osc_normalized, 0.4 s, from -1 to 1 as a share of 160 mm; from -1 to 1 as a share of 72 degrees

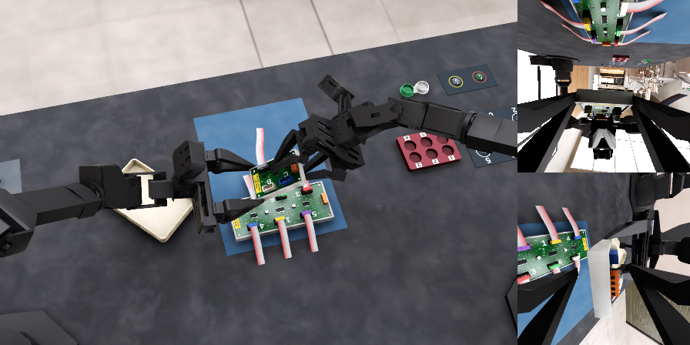R 311 5 155, -5 76 -65, -4 65 76, 61. L 304 59 128, 6 -98 -19, 100 6 0, 59. Camera -100 137 959, 45 -9 -89, -12 -99 4

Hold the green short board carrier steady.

[0.003, 0.016, 0.007, 0.009, 0.002, 0.002, 0.28, 0.000, 0.000, 0.000, 0.000, 0.000, 0.000, -0.67]
